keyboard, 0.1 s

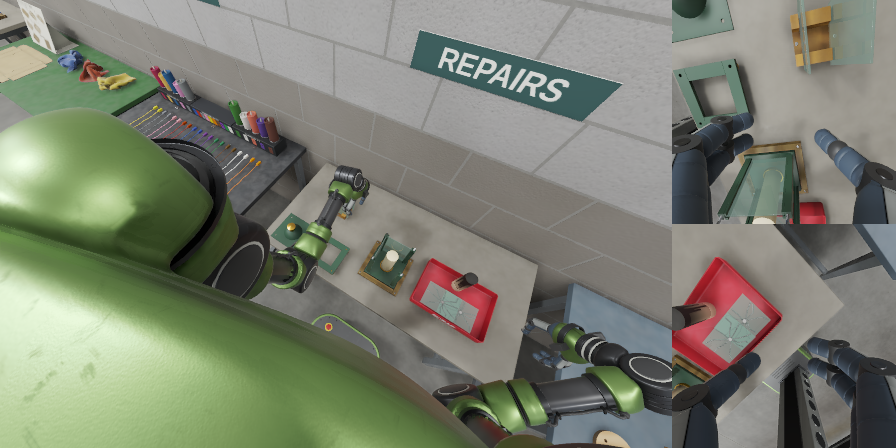R 572 734 9, 0 100 0, 26 0 -96, 46, tips 0 -32 146, 12 31 146, -12 31 147. L 81 811 528, -5 100 -6, 74 8 66, 60, tips 0 39 146, 12 -38 146, -12 -38 146. Base. Camera 1018, 0 88 48, 100 0 0

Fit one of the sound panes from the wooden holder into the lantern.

L> a13 f2 w17 q3 x1
